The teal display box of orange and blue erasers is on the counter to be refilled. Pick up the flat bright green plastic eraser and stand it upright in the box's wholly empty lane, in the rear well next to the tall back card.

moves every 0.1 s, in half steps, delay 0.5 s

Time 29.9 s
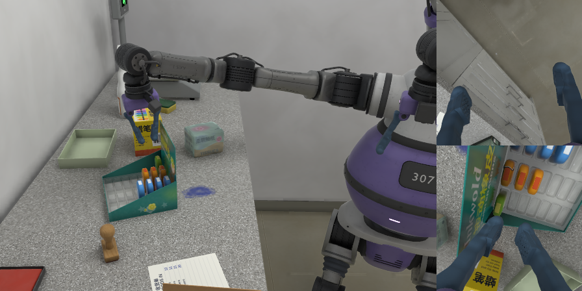C528 R455617481506600502407506464017e515584523 L600596425500600500592500462100e679553422

R500502500
hold
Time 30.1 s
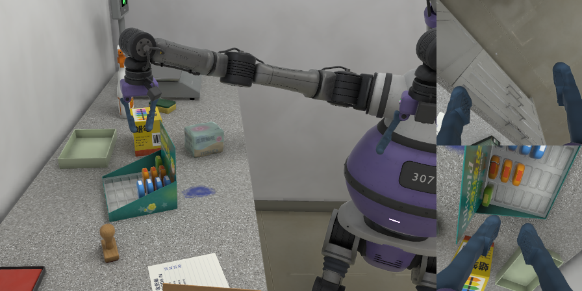C528 R451607479494600497407493464047e516581524 L600596425500600500592500462100e679553422

hold
hold
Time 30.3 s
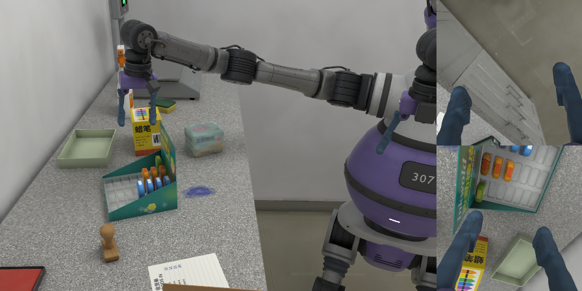C528 R449605479490599496407489464079e516579524 L600596425500600500592500462100e679553422

hold
hold
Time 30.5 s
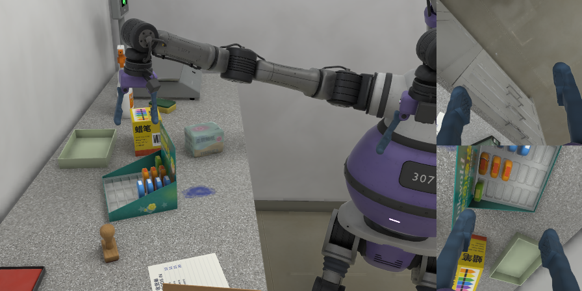C528 R449605479489599496407489464079e516579524 L600596425500600500592500462100e679553422

hold
hold
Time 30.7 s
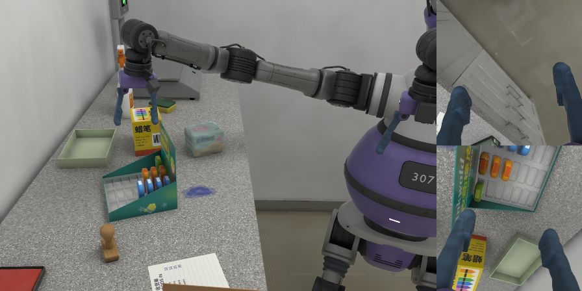C528 R449605479490599496407489464079e516579524 L600596424500600500592500462100e679553422

hold
hold
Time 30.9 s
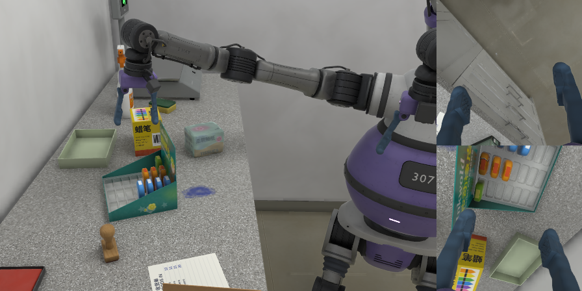C528 R449605479490599496407489464079e516579524 L600596425500600500592500462100e679553422

hold
hold
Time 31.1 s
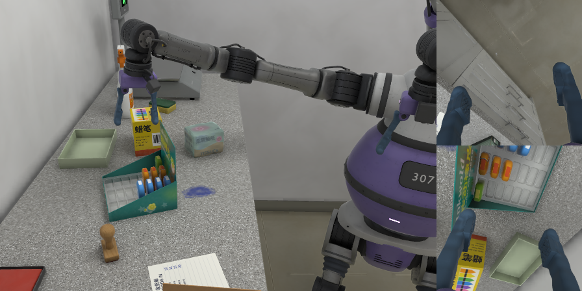C528 R449605479490599496407489464079e516579524 L600596425500600500592500462100e679553422

hold
hold
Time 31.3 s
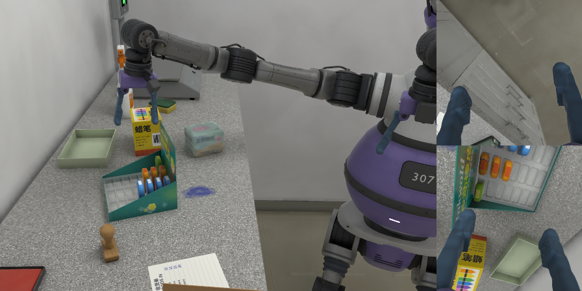C528 R449605479490599496407489464079e516579524 L600596425500600500592500462100e679553422

done
